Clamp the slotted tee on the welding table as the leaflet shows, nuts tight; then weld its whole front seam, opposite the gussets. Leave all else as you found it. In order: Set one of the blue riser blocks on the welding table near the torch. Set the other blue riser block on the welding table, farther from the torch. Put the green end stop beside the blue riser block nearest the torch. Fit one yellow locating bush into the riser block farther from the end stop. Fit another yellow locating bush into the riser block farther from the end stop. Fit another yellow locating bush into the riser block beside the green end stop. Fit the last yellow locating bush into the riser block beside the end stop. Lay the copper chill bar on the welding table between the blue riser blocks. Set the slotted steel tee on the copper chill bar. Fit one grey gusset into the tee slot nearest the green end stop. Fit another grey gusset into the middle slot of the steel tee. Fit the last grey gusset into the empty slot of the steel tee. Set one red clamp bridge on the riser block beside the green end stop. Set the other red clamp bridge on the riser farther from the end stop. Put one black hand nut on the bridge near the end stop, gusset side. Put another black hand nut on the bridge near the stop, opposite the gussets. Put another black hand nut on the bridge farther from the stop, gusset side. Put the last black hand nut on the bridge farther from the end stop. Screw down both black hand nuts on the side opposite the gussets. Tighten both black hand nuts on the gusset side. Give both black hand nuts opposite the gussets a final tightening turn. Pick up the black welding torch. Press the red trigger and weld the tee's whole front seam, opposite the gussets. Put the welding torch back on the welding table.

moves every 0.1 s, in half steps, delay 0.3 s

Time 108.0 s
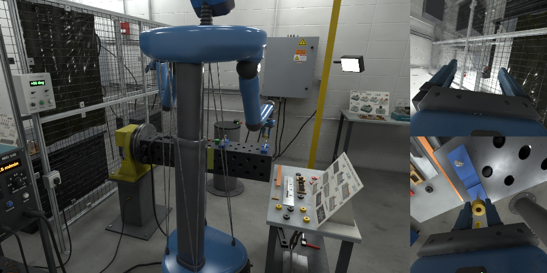C518 R607642667500600500416500555031e569597598 L395533739458542580411500454094e430584672

R503504500
R503506500
R500508500
R499510499
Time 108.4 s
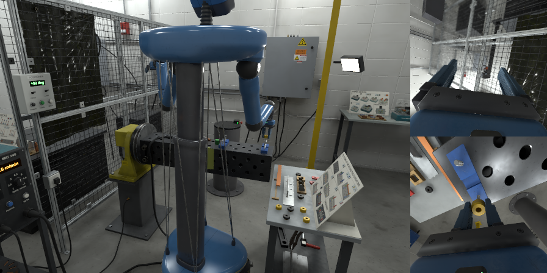C518 R607642667500600500416500555031e569597598 L395533739458542580411500454094e430584672

R499510499
R500510500
R500510500
R500510500
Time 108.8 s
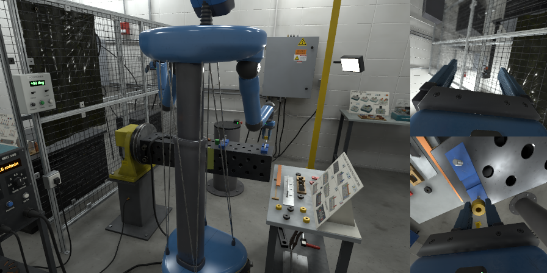C518 R608644667500600500416500555031e569597598 L395533739458542580411500454094e430584672

R500510500
R500510500
R500510500
R500510500
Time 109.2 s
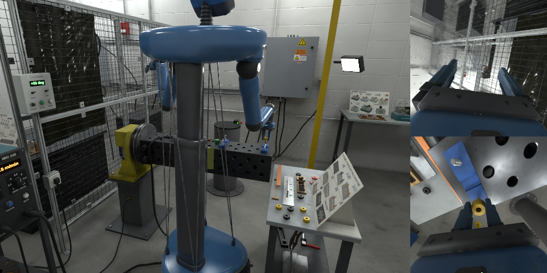C518 R608647667500600500416500555031e569597598 L395533739458542580411500454094e430584672

R499510499
R500510497
R501510499
R500510500
